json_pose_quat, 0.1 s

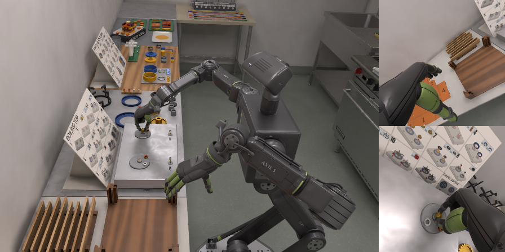R 511 -319 96, -1 0 -100, 99 -14 -1, 3, tips 16 35 124, 17 60 126, 6 45 63, -10 43 56, -22 42 51. L 333 374 354, 0 0 -100, -100 0 0, 96, tips 15 12 123, 21 -106 124, 4 -106 125, -13 -107 122, -28 -104 102. Base. Camera 410 1112 1060, -7 -83 -55, -100 5 5
{"right": {"position": [0.511, -0.319, 0.096], "rotation": [0.001, -0.755, -0.656, 0.003], "gripper": 0.003, "thumb": [0.016, 0.035, 0.124], "index": [0.017, 0.060, 0.126], "middle": [0.006, 0.045, 0.063], "ring": [-0.010, 0.043, 0.056], "little": [-0.022, 0.042, 0.051]}, "left": {"position": [0.333, 0.374, 0.354], "rotation": [0.001, 0.707, -0.707, 0.000], "gripper": 0.096, "thumb": [0.015, 0.012, 0.123], "index": [0.021, -0.106, 0.124], "middle": [0.004, -0.106, 0.125], "ring": [-0.013, -0.107, 0.122], "little": [-0.028, -0.104, 0.102]}, "base": [0.000, 0.000, 0.000]}

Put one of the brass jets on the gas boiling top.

{"right": {"position": [0.510, -0.320, 0.095], "rotation": [-0.001, -0.874, -0.485, 0.007], "gripper": 0.000, "thumb": [0.018, 0.049, 0.119], "index": [0.018, 0.045, 0.121], "middle": [0.006, 0.045, 0.062], "ring": [-0.010, 0.044, 0.055], "little": [-0.021, 0.041, 0.051]}}
